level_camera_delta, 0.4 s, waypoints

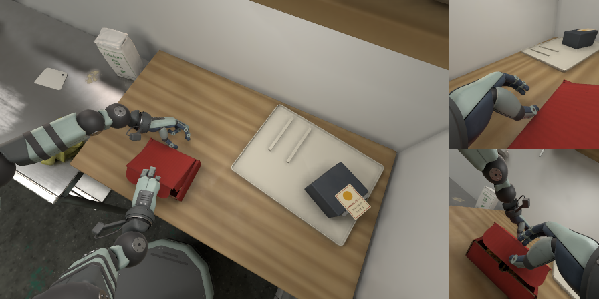R -229 632 142, -19 86 47, 27 -42 87, 32, tips 13 16 105, 20 61 106, 5 61 105, -8 34 56. L -159 696 285, 44 75 -49, -75 1 -66, 34, tips 13 -17 104, 20 -64 105, 6 -64 105, -8 -34 55. Base. Camera 1522, -2 94 35, 100 2 0

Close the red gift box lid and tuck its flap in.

R510511516502499500498t499502499i500500500m500500500r500500500 L499501498500500500503t500503500i500500500m500500500r500501501 B500500500
